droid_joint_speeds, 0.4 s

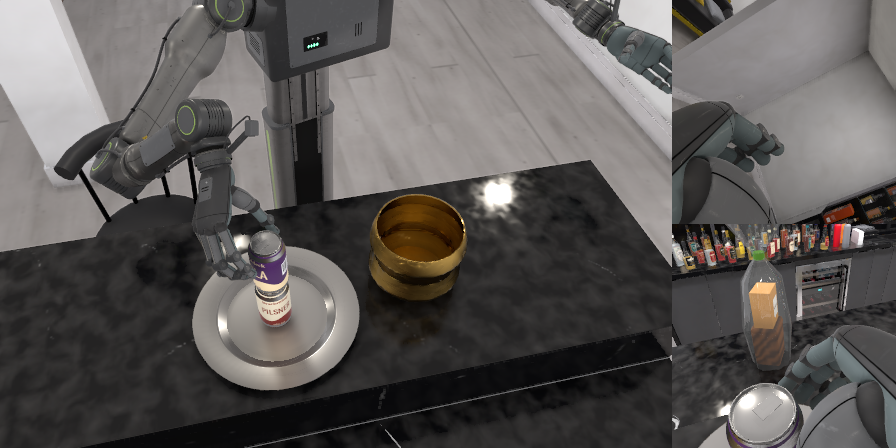R joints 31 55 121 -142 96 -90, 671 -432 1317, 45 39 -80, 65 -76 0, 83, tips 18 5 148, 25 106 149, 4 106 149, -14 104 145, -32 112 128. L joints 3 74 112 19 -19 156, 670 517 1395, 72 -69 8, -69 -71 14, 114, tips 18 13 147, 25 -124 148, 5 -124 149, -15 -125 145, -33 -123 122. Torso joints 932. Camera 1262 -595 2085, -57 31 -76, 47 88 0

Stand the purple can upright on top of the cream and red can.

[-0.26, 0.72, 0.12, 0.51, -0.44, 0.34, 0.06, 0.001, -0.022, 0.000, 0.001, 0.023, 0.000, 0.000, 0.023, 0.000, 0.000, 0.023, -0.002, -0.002, 0.017, -0.010, 0.00, 0.00, 0.00, 0.01, 0.00, -0.01, 0.00, 0.000, 0.000, 0.000, 0.000, 0.000, 0.000, 0.000, 0.000, 0.000, 0.000, 0.000, 0.000, 0.000, 0.000, 0.000, 0.000]
